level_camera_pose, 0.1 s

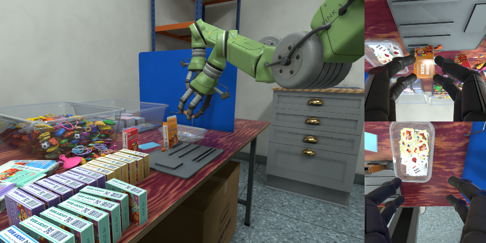R 68 69 962, 0 100 0, 52 1 85, 78, tips 18 -47 147, 18 47 147, -18 47 147, -18 -47 146. L 27 124 758, -42 86 28, -59 -3 -81, 31, tips 18 23 147, 18 -24 146, -18 -23 146, -18 23 146. Base. Camera 269, 0 20 98, 100 -1 0
R517517491500600500552501585078t500500500i500500500m500500500r500500500 L507531439458586528441497419031t500500500i500500500m500500500r500500500 B500500500

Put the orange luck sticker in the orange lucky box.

L504528442442573536446499416029t499500500i500501501m500502500r500498500
